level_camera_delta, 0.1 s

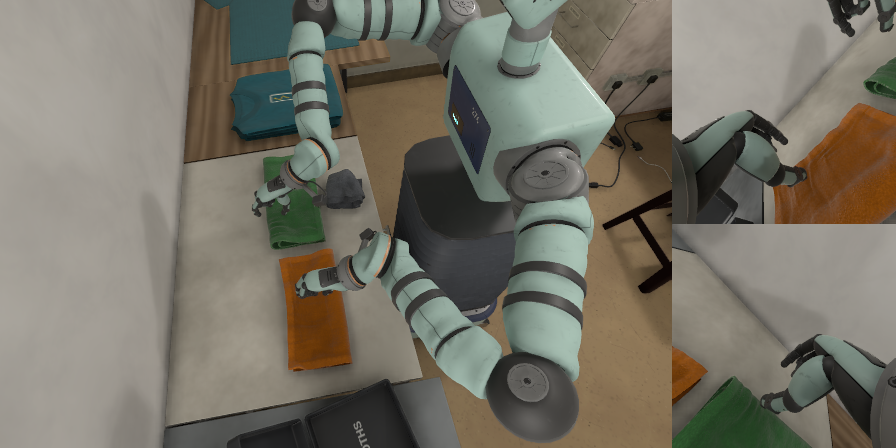R -189 696 450, -17 98 -3, -97 -17 -16, 29, tips 12 10 105, 13 68 105, 6 36 62. L -84 708 256, -26 97 -4, 95 26 15, 25, tips 13 -13 105, 13 -66 105, 6 -37 62. Base. Camera 1648, -4 86 51, 100 5 0

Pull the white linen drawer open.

R499501499500500500501t500500500i500500500m500500500 L500500500500500500501t500500500i500500500m500500500 B497499500
